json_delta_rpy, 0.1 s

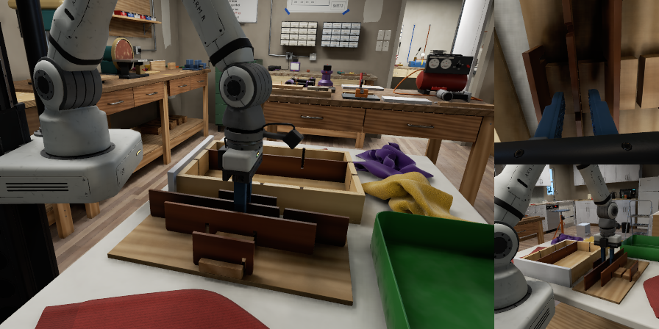R 452 -240 61, 0 0 -100, -31 -95 0, 27. Camera 411 -771 345, 8 93 -35, 100 -8 3

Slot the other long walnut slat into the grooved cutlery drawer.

{"arm": {"position": {"x": -0.3, "y": 0.3, "z": -2.4}, "grip": 0.00}}
